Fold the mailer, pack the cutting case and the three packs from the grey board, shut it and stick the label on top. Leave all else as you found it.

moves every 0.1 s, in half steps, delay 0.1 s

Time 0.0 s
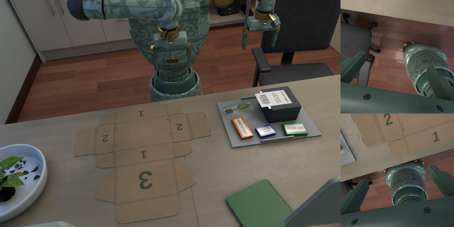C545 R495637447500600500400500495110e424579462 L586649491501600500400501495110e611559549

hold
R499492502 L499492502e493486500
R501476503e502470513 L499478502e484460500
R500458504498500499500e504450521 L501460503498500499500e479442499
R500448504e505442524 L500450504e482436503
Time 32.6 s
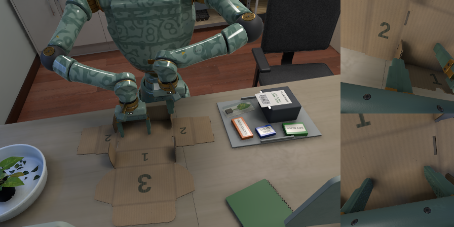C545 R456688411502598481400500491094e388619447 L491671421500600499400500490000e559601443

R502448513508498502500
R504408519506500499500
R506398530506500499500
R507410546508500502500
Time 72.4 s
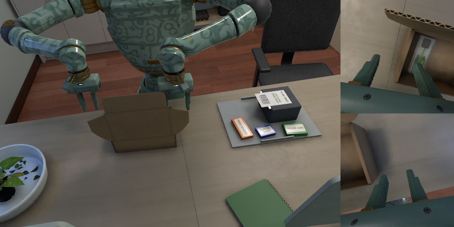C545 R418658419501599483400500492034e354600465 L501657410502599488401500486063e565587446

L612504500496494497500
L612506500498494498500
L610508500498492500500
L606512501496492499500
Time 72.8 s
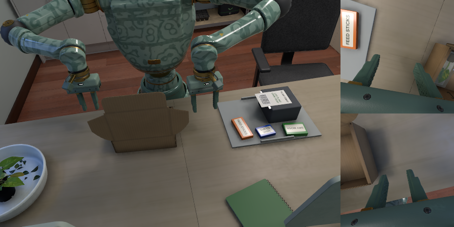C545 R418657419501599483400500492034e354600465 L526658410503599486402500482063e583588457

L600516502496494499500
L591518502498494498500
L581520502498494498500
L567522503
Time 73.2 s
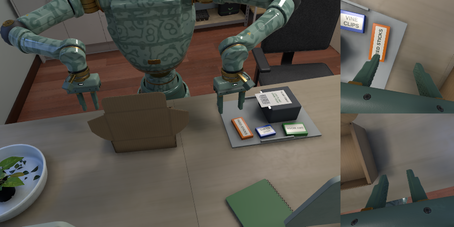C545 R418657419501599483400500492034e354600465 L547661410503599484403500477063e595592470

L553520502
L528510502
L510502502
hold
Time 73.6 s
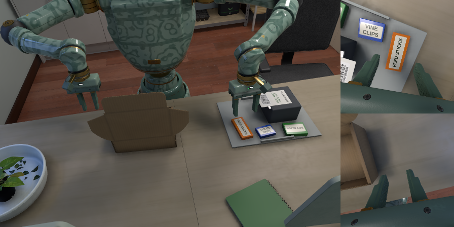C545 R418657419501599483400500492034e354600465 L559666410504599484403500476063e599594476

hold
L496524497498500502495
L497548495
L497562495
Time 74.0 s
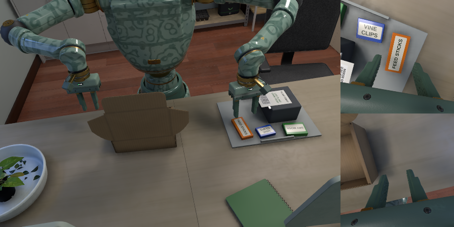C545 R418657419501599483400500492034e354600464 L558669410504598483403500476058e599595476

L499560496500502500500e489518484
L498556500
L498548498
L498538500
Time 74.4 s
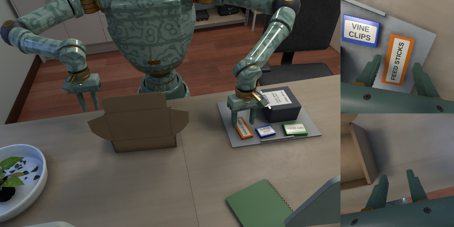C545 R418657419501599483400500492034e354600464 L558682409504598483403500477058e597599473

L500530500
L500516502
L500506500
hold
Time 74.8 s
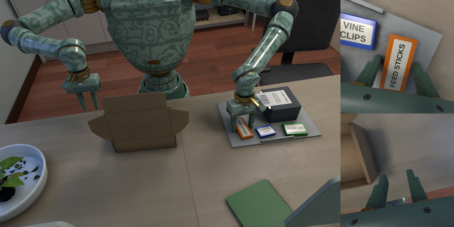C545 R418657420501599483400500492034e354600464 L558687409504598483403500477058e595602471

hold
L500506500500500502496
hold
hold
L498506502500500502496
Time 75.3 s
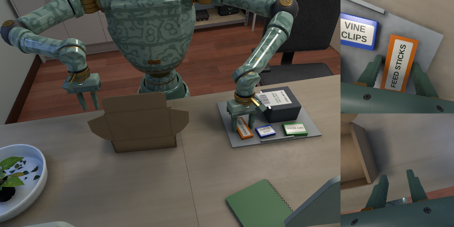C545 R418657420501599483400500492034e354600464 L558687409505598483403500477054e595602471

hold
L496506501500500502496
hold
L494506499499500504496
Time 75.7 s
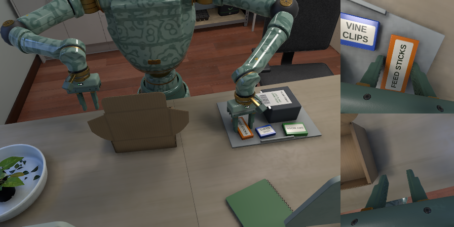C545 R418657420501599483400500492034e354600464 L559687409505598483403501476049e595602471

hold
L494506499499500504496
hold
L494506501499500504496
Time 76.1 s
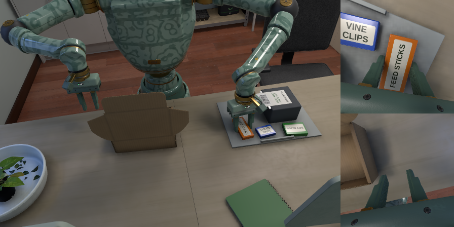C545 R418657420501599483400500492034e354600464 L559687409505598483403501476045e595602471

hold
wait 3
L494480501
L494452501
L500424500500500500506
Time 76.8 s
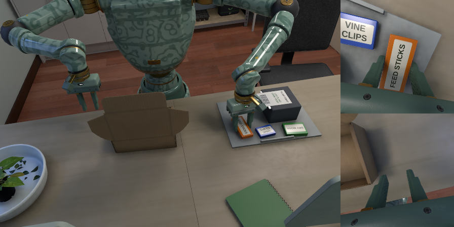C545 R418658419501599483400500493034e354600464 L558684409504598483403499476044e596601472

L502410502
L493404505500502500500
L480408506500506500500
L448434516502508498500e491468486
